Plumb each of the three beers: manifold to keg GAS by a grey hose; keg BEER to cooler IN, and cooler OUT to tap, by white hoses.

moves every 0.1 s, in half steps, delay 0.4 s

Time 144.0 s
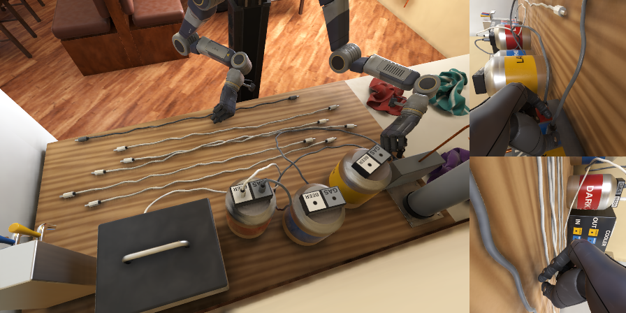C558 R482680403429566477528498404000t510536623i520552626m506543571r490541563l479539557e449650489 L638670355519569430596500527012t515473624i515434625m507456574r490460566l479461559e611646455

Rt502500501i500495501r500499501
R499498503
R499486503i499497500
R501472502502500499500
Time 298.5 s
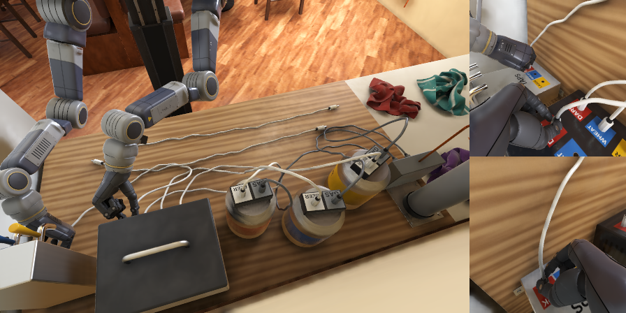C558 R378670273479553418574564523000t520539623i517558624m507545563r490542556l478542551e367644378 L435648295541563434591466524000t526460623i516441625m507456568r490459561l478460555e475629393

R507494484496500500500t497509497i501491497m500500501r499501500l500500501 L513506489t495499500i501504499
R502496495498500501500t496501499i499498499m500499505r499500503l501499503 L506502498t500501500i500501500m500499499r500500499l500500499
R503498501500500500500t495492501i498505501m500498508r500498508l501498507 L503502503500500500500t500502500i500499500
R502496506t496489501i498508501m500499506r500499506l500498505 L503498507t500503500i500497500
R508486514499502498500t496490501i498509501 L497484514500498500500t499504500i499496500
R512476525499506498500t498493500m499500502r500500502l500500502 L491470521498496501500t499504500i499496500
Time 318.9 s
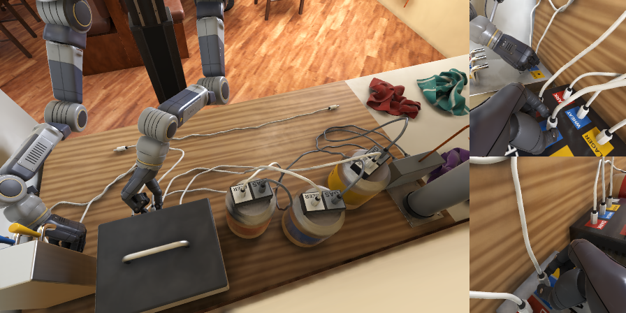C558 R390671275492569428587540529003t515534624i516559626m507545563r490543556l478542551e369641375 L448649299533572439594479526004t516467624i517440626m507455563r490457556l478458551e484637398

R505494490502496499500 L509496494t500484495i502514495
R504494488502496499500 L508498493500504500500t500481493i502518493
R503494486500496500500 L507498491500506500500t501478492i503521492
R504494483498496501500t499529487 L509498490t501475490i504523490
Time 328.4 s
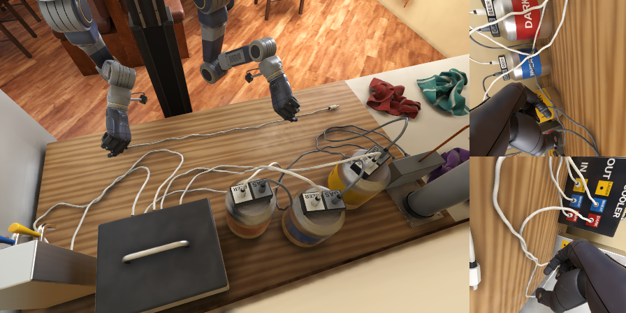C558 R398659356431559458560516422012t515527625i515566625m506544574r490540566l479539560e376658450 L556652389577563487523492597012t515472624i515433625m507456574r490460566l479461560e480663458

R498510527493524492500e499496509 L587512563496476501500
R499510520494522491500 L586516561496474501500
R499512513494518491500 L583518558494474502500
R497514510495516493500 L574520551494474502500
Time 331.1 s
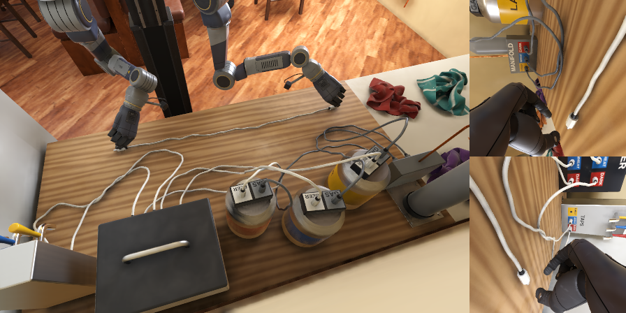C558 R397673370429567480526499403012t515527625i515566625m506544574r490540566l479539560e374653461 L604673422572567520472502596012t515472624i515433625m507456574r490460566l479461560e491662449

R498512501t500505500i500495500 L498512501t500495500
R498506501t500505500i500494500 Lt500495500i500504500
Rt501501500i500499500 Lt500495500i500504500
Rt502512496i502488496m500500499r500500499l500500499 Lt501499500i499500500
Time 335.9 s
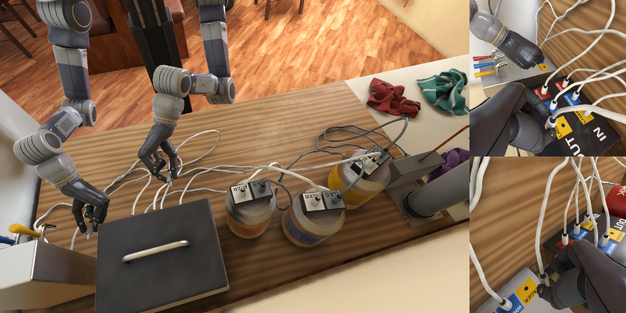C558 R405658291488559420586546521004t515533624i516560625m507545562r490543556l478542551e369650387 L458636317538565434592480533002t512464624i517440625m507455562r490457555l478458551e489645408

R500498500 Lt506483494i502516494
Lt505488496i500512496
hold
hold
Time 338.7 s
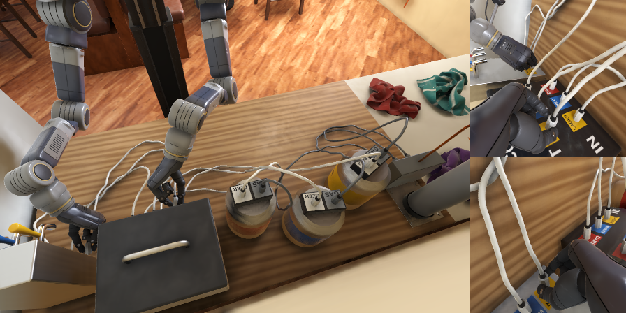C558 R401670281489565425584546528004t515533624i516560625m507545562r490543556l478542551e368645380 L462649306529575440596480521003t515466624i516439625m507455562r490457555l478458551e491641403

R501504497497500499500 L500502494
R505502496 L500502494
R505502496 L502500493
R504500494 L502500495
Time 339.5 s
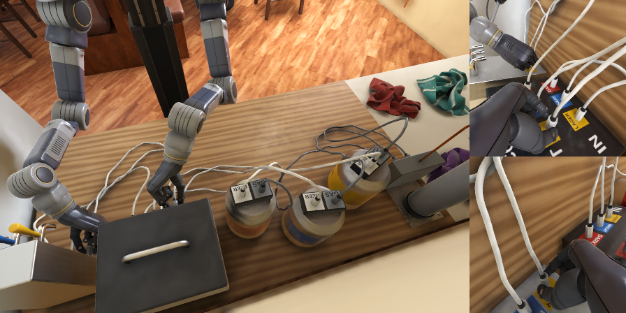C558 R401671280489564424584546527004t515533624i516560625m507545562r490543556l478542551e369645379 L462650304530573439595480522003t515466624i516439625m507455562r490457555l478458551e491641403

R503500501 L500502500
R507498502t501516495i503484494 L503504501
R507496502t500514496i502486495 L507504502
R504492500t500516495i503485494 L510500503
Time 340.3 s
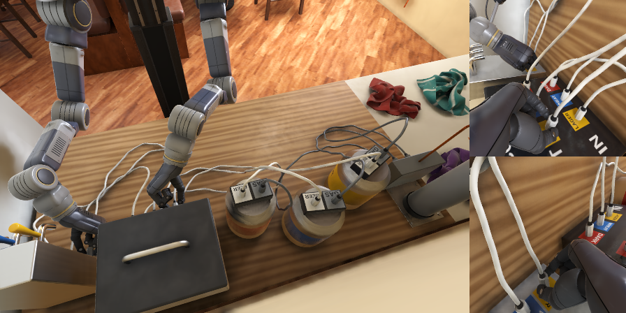C558 R402671279489564424584546527004t515533624i516559625m507545562r490543556l478542551e369645378 L462651303530573439595480522003t515466624i516439625m507455562r490457555l478458551e491640402

R496504500t502520493i501480492 L493494498t504484495i503515495
R500506500501500502500t504521493i502479491 L493498498t503487496i502512496
R504506500t505524491i502476489 L497504499t502484495i502515495
R510506503502498499500t505527489i499474487 L500506500500502500500t501481493i502518493
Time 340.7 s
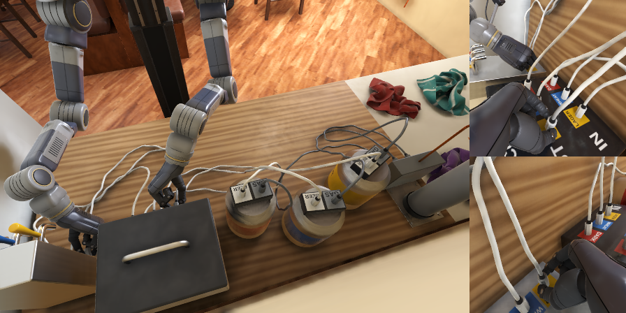C558 R401670278489564424584546527003t514534624i519559626m507545562r490543556l478542551e369644378 L463650303529573439596480521003t513466624i516440624m507455562r490457555l478458551e491640402

R509502501t506531486i499472485 L504504499500504500500t501478492i503520492
R507496495503496501500 L507498495501504502500t501475490i504523490
R505494491503494501500t505530487i504472486 L508496493501504502500t502472488i505525488
R505494490 L507498491500504500500t502471487i504527487
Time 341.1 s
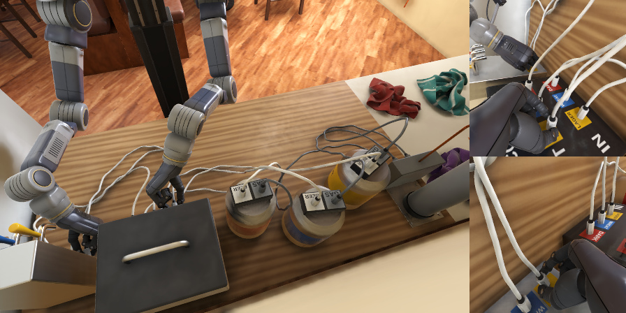C558 R401671278489564424584547527003t514534624i521558626m507545562r490543556l478542551e369644377 L462650302529573439596480521003t515466624i516440625m507455562r490457555l478458551e491639402

R504496488502496499500 L505500490500506500500
R502496488 L506500489
hold
R502496495 L505500491
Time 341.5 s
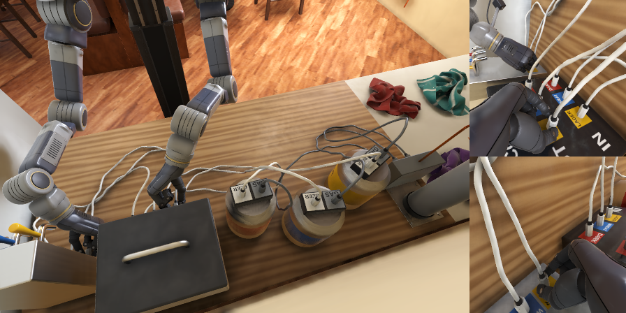C558 R402670277491566425583546531003t516533624i516558625m507545562r490543556l478542551e369642376 L462649302527574438596480518003t515466624i518440625m507455562r490457555l478458551e491639401

R501498497496502500500 L503500497498498501500
R501498502496504500500 L502502499498496501500
L502500499
L502500499499498498500
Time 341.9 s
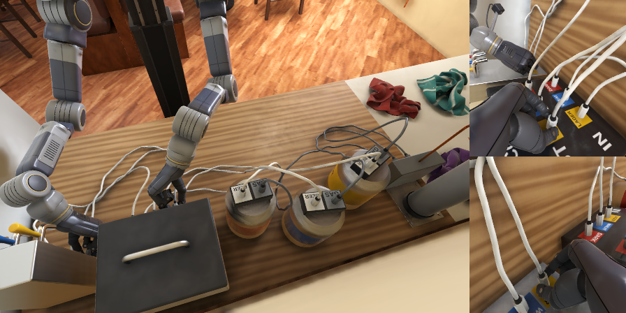C558 R402670277492567426583546533003t516533624i516558625m507545562r490543556l478542551e369641374 L462649301526574438597480516002t516465624i517440625m507455562r490457555l478458551e492638400

hold
hold
R500498500497502499500t502524491i504479491 L502500499496498500500t501478492i503521491
R498500501496502500500t500508498i501492498 L500502500493498498500t500492498i501507498
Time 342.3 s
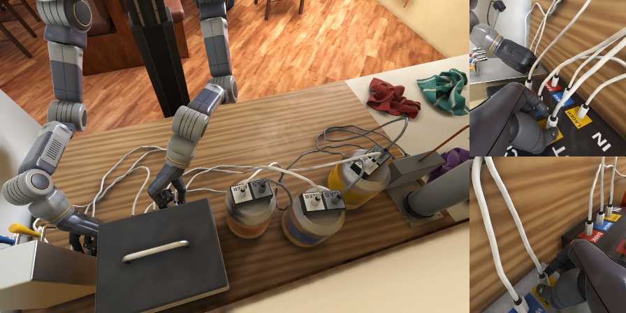C558 R402671277491566425583546531003t516533624i516558625m507545562r490543556l478542551e369642375 L462650302527574438596480518002t516465624i517440625m507455562r490457555l478458551e492639401

R499500503491502499500t500499500i500501500 L501504502490496497500t500501500i499499500
R498502505488502498500t500498500i500502500 L498506507488494496500t500501500i498498500
R494502517490502497500t501497500i500503500 L496504517488494496500
R492500529493502498500 L491500527490496497500
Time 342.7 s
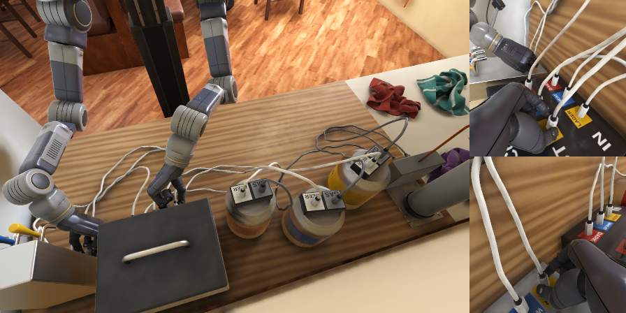C558 R402671277491565425584546530004t516533624i516559625m507545562r490543556l478542551e369642376 L462650302528572437596480519003t516466624i519440625m507455562r490457555l478458551e491639401

R492500529 L493500531
R494498524 L495500526
R497500514500500500500t499500500m500500502r500498503l500499501 L499500513500500500500t500499499i499501499
Ri499500500m500499507r500498506l501498505
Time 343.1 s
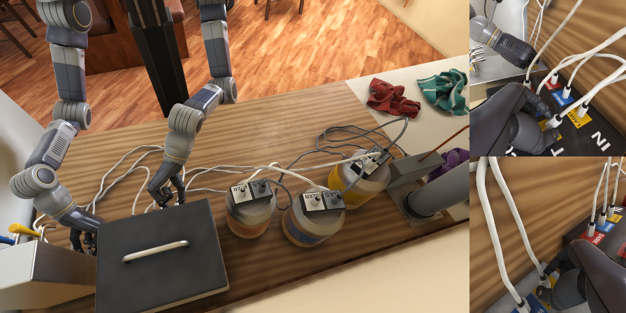C558 R401671279491560420585547526008t516530625i516562626m507545562r490543556l478542551e369646381 L462650303532566432595479525006t516468624i517438625m507455562r490457555l478458551e491643406

Rt499501500m500499505r500499505l501498504
Rt499505500i500495500m500499510r500499507l501498507 Li499498500m499501512r500503511l501503509
Rt500506500 Lt500495499i500502500m499501511r500503509l501502508
Rt500506500l500500504 Li500503499m500500505r500501504l501501503
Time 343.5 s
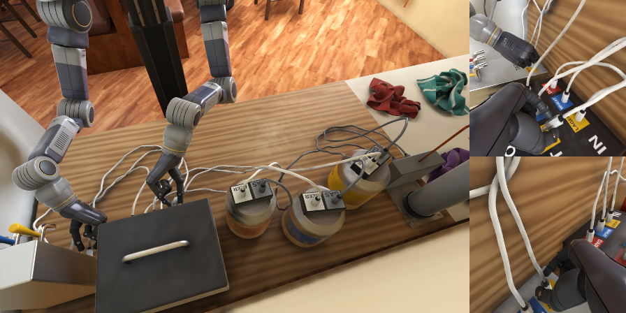C558 R400671283491559420585547525009t516529625i516563626m507544565r490541559l478541552e368649385 L461650307533565432594479525006t516468624i516438624m507455562r490457555l478458551e491646409

Rt500505498i501494498m499500501l500501501 Lm500500497r500499497
Rt499501500i500499500 Li500504499m500500497
R503498501 L503498501m500500497r500500497l500500498
R502496499i500499500 L502498499m500500497r500499498l500499498
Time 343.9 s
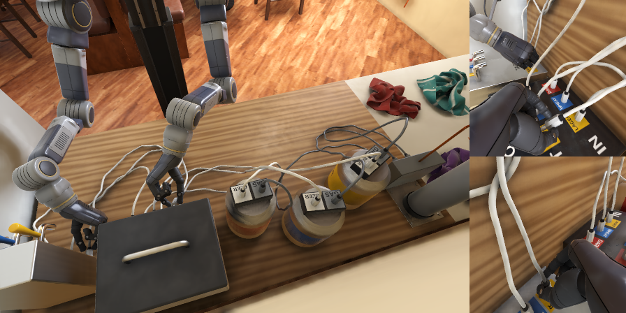C558 R400671283491559420585547525002t515534625i516559626m507543574r490540565l479539559e368649385 L461651307533565432594479525004t516466623i516437625m506456572r490460564l479461558e491646409

R502498495t501505498i501494498m500500499r500500499l500500499 L502498495r500499498
R505498490t501504498i501496498m501500497r500500497l500500497 L505498490t500496499m500500498l500499499
R506496487t500505499i501495499 L506498487
R506494483m500500497r500500497l501500498 L506498487
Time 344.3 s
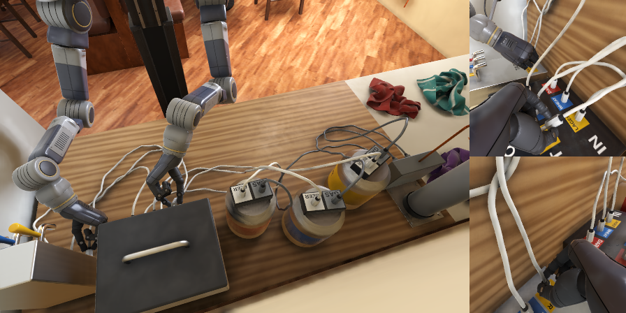C558 R400671283491559420585547525000t515535625i516558626m506543574r490540566l479539559e368649385 L461650307533565432595479525004t516466623i516437624m506456568r490459560l479460555e491646409

R506492478t499509498i501492498m500500497r500501498l501501498 L508498486
R507490474t498508498m500500497r500500497l501501498 L510498487
R507488469i500493498m500500497r500500497l500500498 L510500487
R507488467t497506498i500494498m500500497r499501498l500500498 L510502487
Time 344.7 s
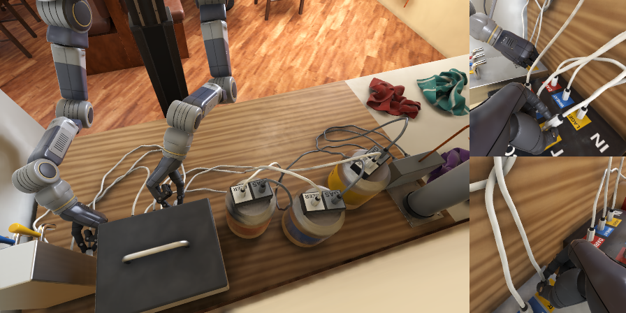C558 R401671281491560420585547525000t517536624i517556625m507543571r490540563l478539557e368648384 L461650305533565432595479525004t516466623i516437624m507456565r490458559l478459553e491645408

R505488464t497505498i500495498m500501498 L510502487
R506490461t496504499i499496499m500501500l500501500 L508504488
Ri499497499m500500502r500500501l500500501 L505504490
R509488462t496508498i500493498 L501502491t500495499i501505499r500499499l500500499
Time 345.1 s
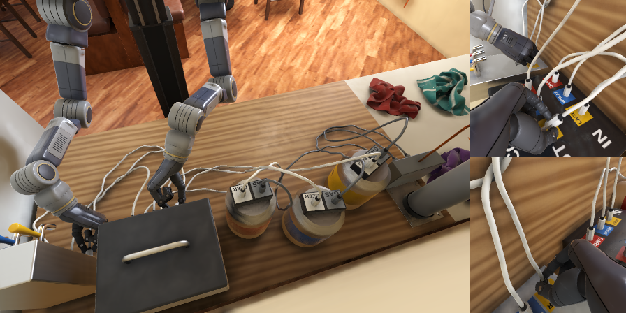C558 R401671281491561422585547526000t519536625i517556626m506543568r491540560l479540554e369647382 L463650303533565432595479525004t516466623i516437625m507456565r490458559l478459553e491643406

R509486462m500500499r500501500 L499500492t500494498i501506498m500499499r500499498
R507488467r500501499l501500499 L502496493t500492498i501508498m500499498l500499498
R503488469m500500498r500501498 L505496496t499491497i501509497
R500486468 L509498494t499490497i501510497r500500499
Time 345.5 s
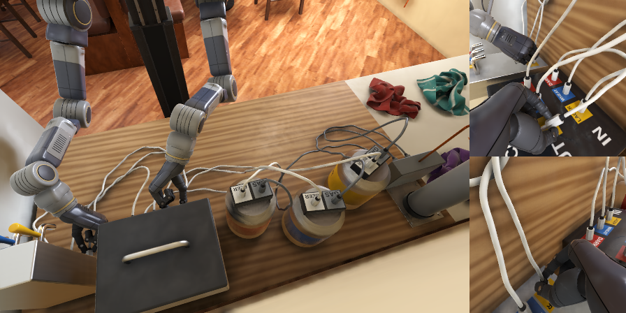C558 R401671281491562422585546526000t520535625i518555625m506544568r490541560l478541554e369646381 L463650302533565432595479525004t516466623i516437625m507456565r490458559l478459553e491643405

R500488468t495508498i499495499m500500499 L509502494t499490497i501511497m500500499
R499490466t495507498 L507506495
R500492468i499495499r500500501 L503506497t500489497
R502492467t495505499i499496499m500500501l500500501 L500504496
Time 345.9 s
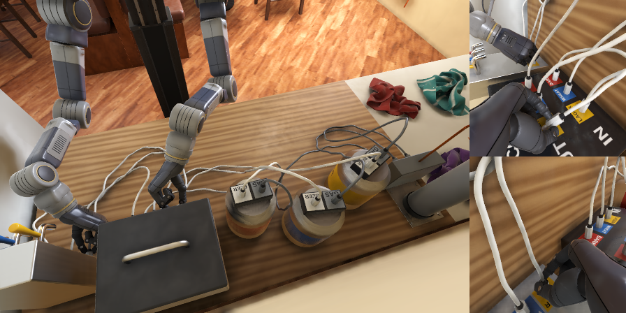C558 R402671280491562422585546526000t521535625i518555625m506544566r490542559l479540553e369646380 L463649301533565432595479525003t516465623i516438624m507455564r490457557l478458551e491642405

Rt495504499i499497499m500500502r500500502 L500504494t500492497i501509497
Rt495504499i499498499m500500503r500499502l500499502 Lt500496499i501505499
R502490467t495504499m500500503r500499502 Lt500498499i501504499m500500501
Rt495503499m500500503r500499502l501499502 Li501503499r500500501l501500501
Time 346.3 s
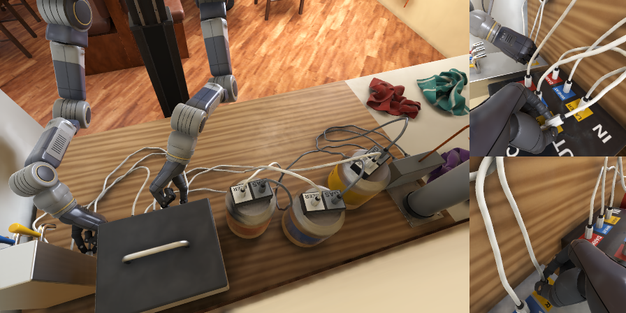C558 R402671280491562422585546527000t520535625i518555625m507544565r490542559l479541553e369646380 L464649301533565431594479525003t515465623i515438625m507455563r490457556l478458551e492642405

R504492471t496503499m500500501r500500501l500500501 Lt499496499m500500502l501501501
R502494482496500500500t499501500i500499500m500500499r500501500l500501500 Lt499495499i500504499
R500496494497500499500t500499500i500501500r500500499l500501499
R500498500500500500500t500498500i500502500r500500499l500500499
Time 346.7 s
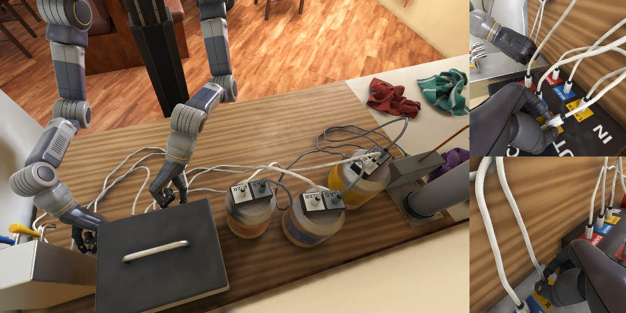C558 R402671280491562422585546527000t520535625i518556625m506544569r490541561l478540555e369646380 L464649301533565431594479525004t516466624i516438625m507455563r490457556l478458551e492642405

R500498504t499497500i499504500 L501498502t499494499i501506499
R501494508t499496500i499506501 L495484510498498501500t499493498i501507498m500500499
R503490512t497488500i499515501m500500502r500500502l500500502 L490470519498496501500t500491497i502509497r499500499l500499499
R503486514t496488499i499512500m500499503l501499502 L488462529496486501500t500490497i501510497
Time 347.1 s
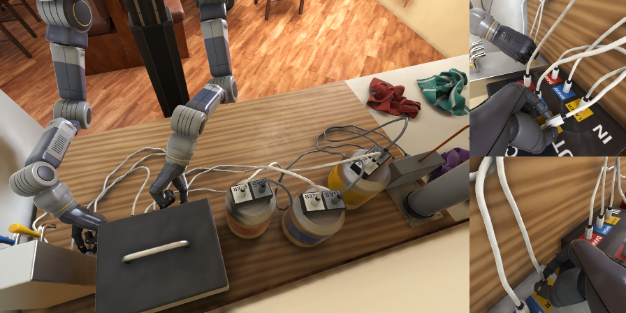C558 R402671280491562422585546527001t521534625i518556625m507544569r490541561l478540555e369646381 L464650300533565432594479525004t516466624i515437625m507455565r490458557l479459552e492642405

R505482513t496493500i498508500m500499504l501499503 L488462539494476502500t501494498i501505499m500500499r500499499
R506480515m500500504r500500502l500500502 L492474555493470505500t500496499i500504499
R507478519t498501500i499501500l500500502 L497488570493466505500m500500501r500500501l500501501
R507474523r500500502 L508500581493464503500t501495499
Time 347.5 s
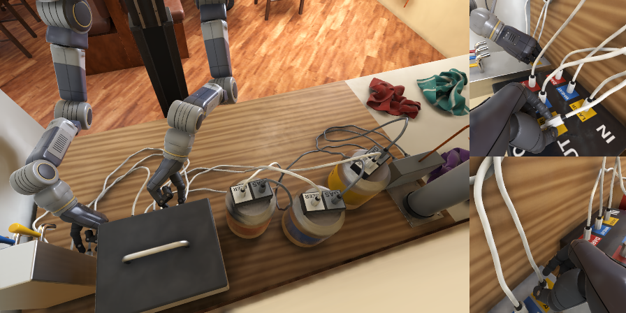C558 R402670281491562422585546527015t519525625i517567626m507544570r490541562l478540556e369647382 L463646302534565432594480528003t515465624i516438625m507455564r490458557l478459552e491643405

R505470524 L517510588493464503500t501493498i501507498m500500501
R499470526r500500502 L527520590495466504500t501492498i501508498m500500499r500500499l501499499
R489470528498502501500 L535526589495466504500t502491497i502509497
R478476526 L544530586495466504500t502489496i502510497
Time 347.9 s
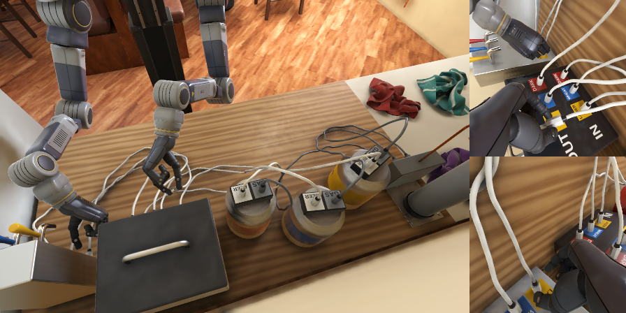C558 R403665285491561422585546527021t515521625i515572625m507543574r490541564l478539559e369648383 L462641315548563438585485550004t514466624i515437625m507455564r490457557l478459552e488648411

R468480523 L550532583496466501500t502488496i502512497
R465486520499498498500 L555536579496466501500
R464488518 L559536574497468503500i501512496r500499499
R466488518498500501500 L562538570497468503500
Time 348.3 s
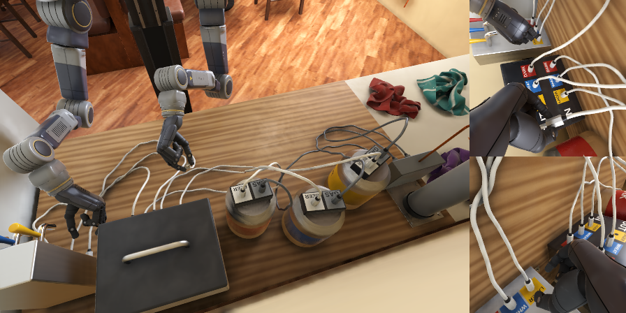C558 R402659290490561421585547525021t515522624i515572625m507543574r490541566l479539559e368649385 L468646335560562449570491571003t515465624i516438625m507455563r490457557l478458551e486657427

R471488518 L564538569497466503500t502490497i501510497
R475490518 L564538569497466503500t502489496i502511496
R475490518 L565538567497466503500t501493498i501507498
R479490517 L564540563496466501500t501494499i501505499
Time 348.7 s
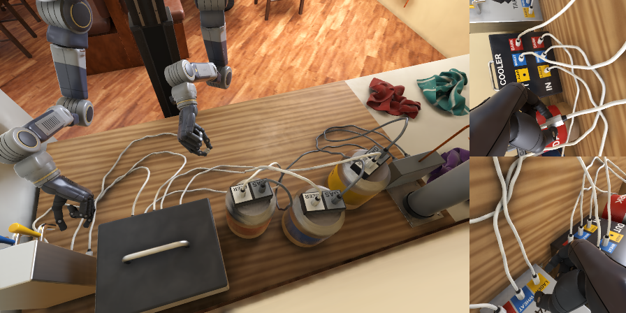C558 R393656295491560420585546526021t515522624i515572625m507543574r490541566l479539559e365651389 L483655355570563466547495588003t515465624i515438625m507455563r490457556l479458551e485663453

R483490517 L559540558496464501500t501496499i501504499r500501501
R485490517 L555538552497464503500m500500501l500501501
R487490516497502499500 L547538544498466505500r500501501
R489494515 L536534531499470503500m500500502
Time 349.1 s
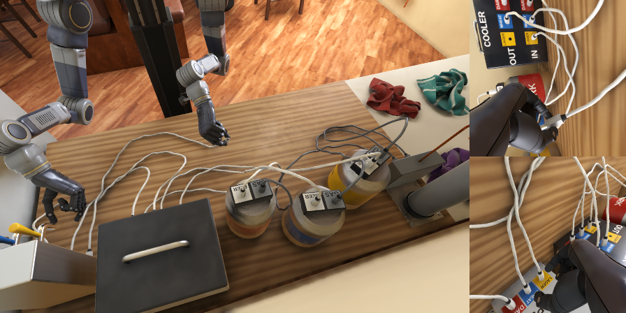C558 R388654298491560420585547525021t515522624i515572625m507543574r490541566l479539559e364651390 L495662368574564481526498596003t515465624i515438625m507455563r490457556l479458551e484662467

R493496516500500500500 L524532523499474503500
R496496512 L514532514499478503500
R495498510 L507532508498484501500
R497498510 L503526503500492500500
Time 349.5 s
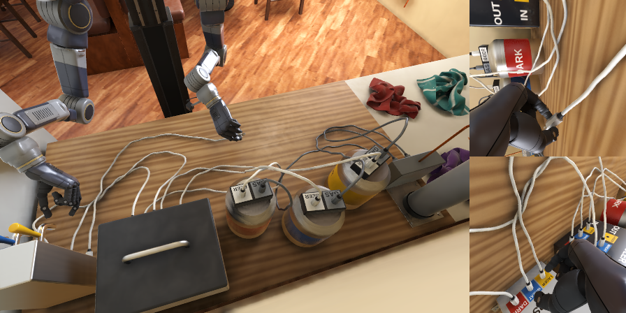C558 R385652301491559420585547524021t515522624i515572625m507543574r490541566l479539559e363652392 L507671379575566499500501600004t516466624i516438625m507456564r490458557l478459552e481659479

R498498507 L501520502
L501510502
hold
hold
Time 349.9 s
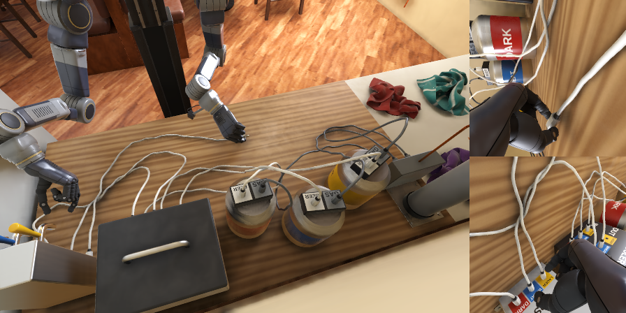C558 R383652303491559420585547525021t515522624i515572625m507543574r490541566l479539559e363653394 L509678382574567509486502599004t516466624i516438625m507456565r490458557l478459552e480659478

Li500504499r500500501
Lt500499500i500501500r500500501
R501498504 Lt500501500i500499500r500500499
Lt500502500i500498500r500500499
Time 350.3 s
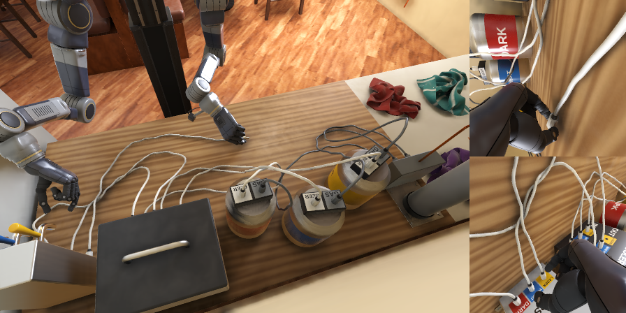C558 R383652304491559420585547525021t515522624i515572625m507543574r490541566l479539559e363653394 L509680382574567510486501599004t516466624i516438625m507456565r490458557l478459552e480659479

Lt500502500i500498500
L501500502
Lt500503500i499500500m500500502r500501502l500500502
Lt500503500m500501505r500503503l500501504
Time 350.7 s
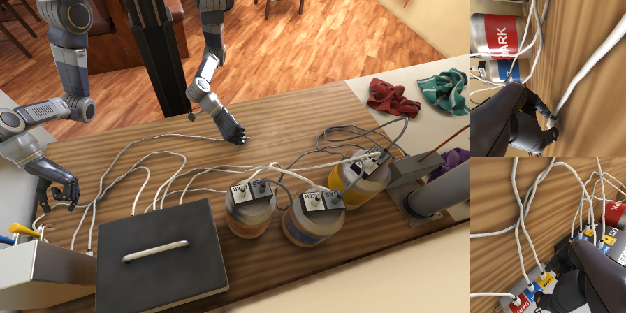C558 R383652304491559420585547525021t515522624i515572625m507543574r490541566l479539559e363653394 L509680382574567510486501599006t515467624i516436625m507455565r490458557l478459552e480659479

L501496502t500503500i499500500m500500504r500501506l500501503
L501484502497498499500m499499504l501502503
L499468503497498497500i500499500m499499503r500500503l501501503
L498448505496500495500t500501500r500500502l501501503
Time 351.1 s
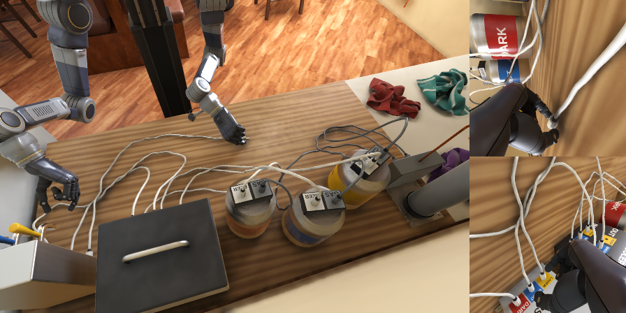C558 R383652304491559420585547525021t515522624i515572625m507543574r490541566l479539559e363653395 L509680382574567510486501599009t515470624i515435625m507456567r490459559l478459554e480659479

L497432508496500495500m500500502r500500502
L500434504499500498500r500500502l500500502
L503450497501500502500m500500502
L503488497504500505500
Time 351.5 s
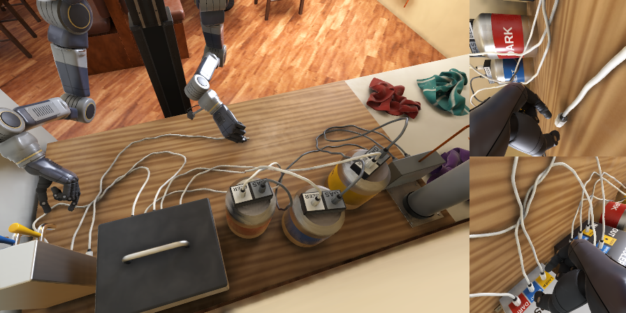C558 R383652304491559420585547525021t515522624i515572625m507543574r490541566l479539559e363653395 L509675382575566509485503599012t515472624i515434625m506455571r490460563l479461557e481659478

L502522499504500505500m500501501
L503530501m500501501
L501522504
hold
